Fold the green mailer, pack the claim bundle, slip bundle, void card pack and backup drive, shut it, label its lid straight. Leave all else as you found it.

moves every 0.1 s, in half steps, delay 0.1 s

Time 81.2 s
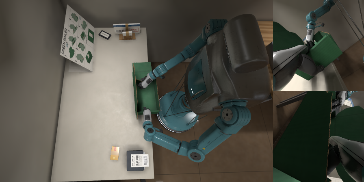C571 R512797367444578528453498412000t513535606i522548606m506548565e607758418 L526798309496596529511529405006t516463623i522442624m505440623e590742246

L506492494534500503500t500483494i499510497m500502499
L502498494528500505500t500485495i499506498m499500500
L500508498t501485495i499503500m500498501
L500514498t501486496i499502500
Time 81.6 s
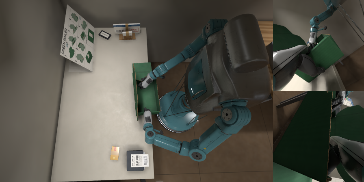C571 R513797367444578528453498412000t513535606i522548606m506548564e607758418 L527798309495592540512540409013t515469625i521441624m504440623e592743247

L500520498t500487496i500502499m500499500
L500526498t500488497i500503499
L502530498t501488497i500506499m500499500
L502530498t501489497i499506499
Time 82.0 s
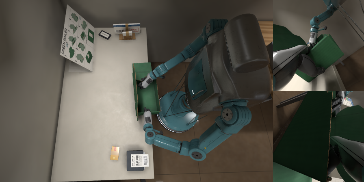C571 R513797367444578528453498412000t513535606i522548606m506548564e607757418 L526798309494591541511541410017t516469624i521437625m504437624e592743248

Lt500489498
Lt500489498
Li500506499m500501500
Rt505508497i498497498
Rt502504499i499498499m500499500 L502524498492500496500t501484496i500509498m500502500
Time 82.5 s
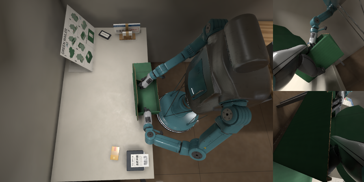C571 R513798367444578528453498412000t513535606i522548606m506548564e607758418 L526798309494591541511542410018t515470625i521437625m504436624e592744248

R502516500t500499500i501500500m500500501 L504518500470500493500t501481494i499511497m500503499
R500512502i502500500 L504512504458502493500
Rt501498500i501502501 L504504510456500495500t502486496
R500500502t501498500i501503501 L502504510460500497500t502488496i500509497
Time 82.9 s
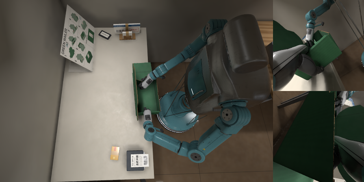C571 R513799367445578529453499412000t512534606i522548606m506548565e607758418 L527799308498598518512518402009t514463623i521440625m504438624e588740245

R500498500t501496500i501506501m500499501 L500512506470500497500
R500476500t502491500i500515501m500499503 L500518502482500498500
R500446500t503488500i498516501m500496506 L502520500t502490497m500501500
R502430500t503491501i497512501m500498504 L502524500
